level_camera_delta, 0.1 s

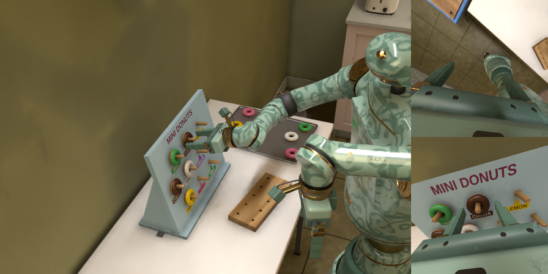R -72 1024 1365, -87 32 38, 40 1 92, 66. L 198 845 781, 0 100 0, -1 0 100, 110. Base. Camera 1279, -2 60 80, 100 4 0

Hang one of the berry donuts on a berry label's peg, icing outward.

R545511502492505490500 L500500500500500500500 B500500500
